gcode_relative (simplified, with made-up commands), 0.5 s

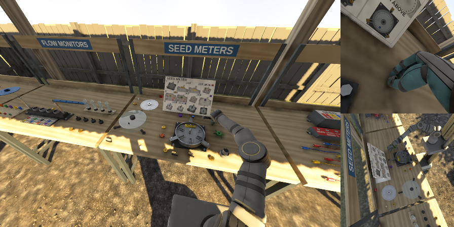R 704 -40 15, 5 -2 -100, 94 -34 6, 5, tips 13 30 104, 19 45 105, 5 50 105. Base. Head 11 41. Camera 23 174 669, 74 14 -66, 18 -98 0

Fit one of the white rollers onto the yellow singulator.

G91 G1 X-5.2 Y12.5 Z8.0 A0.0 B0.0 C0.5 S0.0
M100 (thumb) -1.2 -0.3 0.2
